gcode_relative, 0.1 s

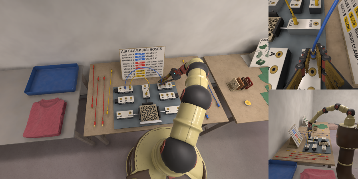R 615 -268 89, 7 74 -66, 100 -10 0, 15. Base. Camera 42 167 1103, 49 -14 -86, -29 -96 0

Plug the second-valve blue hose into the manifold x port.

G91 G1 X-0.3 Y1.1 Z-1.7 A0.0 B0.0 C0.0 S0.0
